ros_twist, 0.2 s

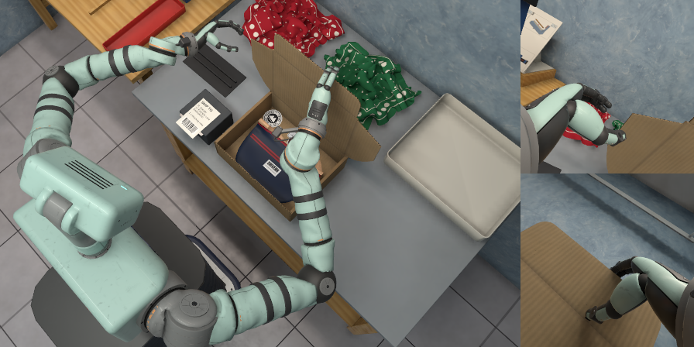R 666 -63 367, 83 31 -47, 44 16 88, 60, tips 13 3 105, 18 75 105, 4 76 106. L 640 234 272, 52 -81 -26, -84 -54 0, 44, tips 13 -11 104, 18 -67 105, 4 -68 105. Base. Camera 165 -379 1367, 22 25 -94, 71 -70 -3

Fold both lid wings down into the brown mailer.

right_twist: {linear: {x: 0.003, y: 0.000, z: -0.034}, angular: {x: 0.00, y: -0.09, z: 0.01}}
right_gripper: {position: 0.060}
right_thumb: {thumb_x: 0.000, thumb_y: 0.000, thumb_z: 0.000}
right_index: {index_x: 0.000, index_y: 0.000, index_z: 0.000}
right_middle: {middle_x: 0.000, middle_y: 0.000, middle_z: 0.000}
left_twist: {linear: {x: 0.000, y: 0.000, z: 0.000}, angular: {x: 0.00, y: 0.00, z: 0.00}}
left_gripper: {position: 0.044}
left_thumb: {thumb_x: 0.000, thumb_y: 0.000, thumb_z: 0.000}
left_index: {index_x: 0.000, index_y: 0.000, index_z: 0.000}
left_middle: {middle_x: 0.000, middle_y: 0.000, middle_z: 0.000}
cmd_vel: {linear: {x: 0.000, y: 0.000}, angular: {z: 0.00}}
